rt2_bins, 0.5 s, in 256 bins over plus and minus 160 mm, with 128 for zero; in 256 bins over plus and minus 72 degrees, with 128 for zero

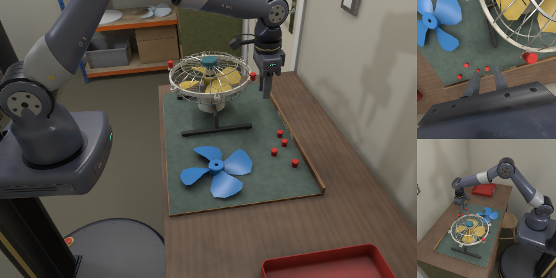R 628 140 995, 1 0 -100, -10 100 0, 31. Base. Camera 474 -633 1465, -1 77 -64, 100 -2 -4

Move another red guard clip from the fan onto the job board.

0 117 173 156 129 128 95 182 128 128 128
